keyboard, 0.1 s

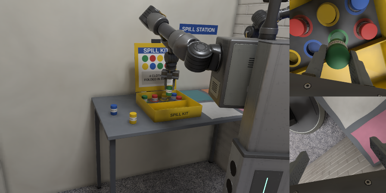R 609 238 1242, 0 100 0, 11 0 99, 110. L 182 407 1363, 3 99 13, 97 0 -24, 39. Base. Camera 1340, 1 33 94, 100 -4 0

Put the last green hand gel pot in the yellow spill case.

L> f10 x3
